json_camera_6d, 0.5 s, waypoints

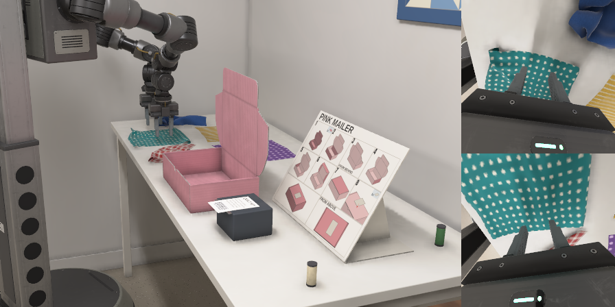R -264 -81 2293, -1 96 29, 94 -9 32, 44. L -326 -135 2467, -1 96 29, 95 -9 31, 44. Base. Camera 1412, 1 -96 -29
{"right": {"position": [-0.264, -0.081, 2.293], "rotation": [-0.328, -0.278, 0.903, 0.945, -0.091, 0.315], "gripper": 0.044}, "left": {"position": [-0.326, -0.135, 2.467], "rotation": [-0.322, -0.274, 0.906, 0.947, -0.086, 0.310], "gripper": 0.044}, "base": [0.000, 0.000, 0.000]}

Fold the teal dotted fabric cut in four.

{"right": {"position": [-0.266, -0.052, 2.303], "rotation": [-0.328, -0.280, 0.902, 0.945, -0.093, 0.315], "gripper": 0.044}, "left": {"position": [-0.328, -0.105, 2.477], "rotation": [-0.321, -0.274, 0.906, 0.947, -0.087, 0.309], "gripper": 0.044}, "base": [0.000, 0.000, 0.000]}
